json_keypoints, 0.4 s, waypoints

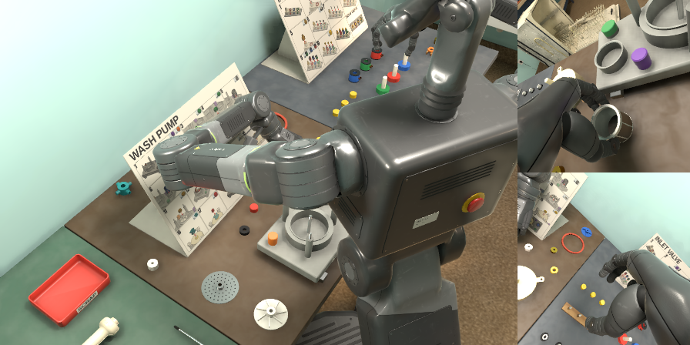R 426 -250 1140, -1 0 -100, 76 65 0, 62, tips 15 8 124, 24 85 125, 6 85 125, -9 40 66, -21 39 59. L 369 57 863, 0 0 -100, 60 80 1, 45, tips 15 -17 124, 24 -77 125, 6 -76 125, -10 -40 63, -21 -39 57. Base. Camera -524 547 1927, 63 -28 -72, -40 -92 1
{"right": {"points": [427.0, -250.2, 1260.1, 394.7, -276.6, 1140.3, 457.5, -223.4, 1140.0], "thumb": [15.0, 8.0, 124.2], "index": [23.8, 85.5, 125.3], "middle": [6.0, 85.1, 125.2], "ring": [-9.5, 40.2, 65.9], "little": [-21.0, 39.0, 59.3]}, "left": {"points": [369.0, 56.9, 982.7, 388.8, 83.4, 862.9, 350.1, 31.3, 862.6], "thumb": [15.0, -16.9, 124.1], "index": [23.7, -77.4, 125.2], "middle": [6.1, -76.1, 124.7], "ring": [-9.5, -40.2, 62.7], "little": [-20.7, -39.2, 56.7]}, "base": [0.0, 0.0, 0.000]}

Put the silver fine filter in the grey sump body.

{"right": {"points": [426.9, -250.0, 1260.1, 394.8, -276.5, 1140.3, 457.5, -223.3, 1140.0], "thumb": [15.0, 8.3, 124.2], "index": [23.8, 85.2, 125.3], "middle": [6.0, 85.1, 125.1], "little": [-20.8, 38.9, 59.3]}, "left": {"points": [369.0, 56.4, 987.8, 384.3, 76.8, 867.9, 354.6, 36.9, 867.6], "thumb": [16.1, -33.0, 121.5], "index": [22.7, -68.5, 124.1], "middle": [6.1, -67.2, 122.7], "ring": [-9.5, -40.2, 58.6], "little": [-20.6, -40.0, 52.9]}}
